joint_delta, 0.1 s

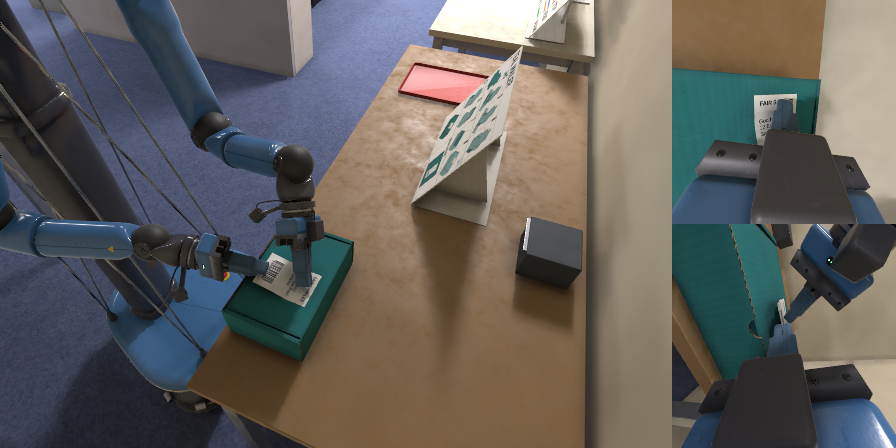R joints -8 -32 123 -27 -12 -60, 452 -182 897, 98 5 -17, 17 -4 99, 0. L joints -32 23 89 28 -75 22, 541 -189 898, 23 -68 -70, -29 -73 61, 0. Torso joints 628. Base. Camera 697 -585 1547, -15 64 -75, 98 22 0

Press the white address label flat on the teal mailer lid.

R502501500510500490513 L499501492498503499501 B500500500
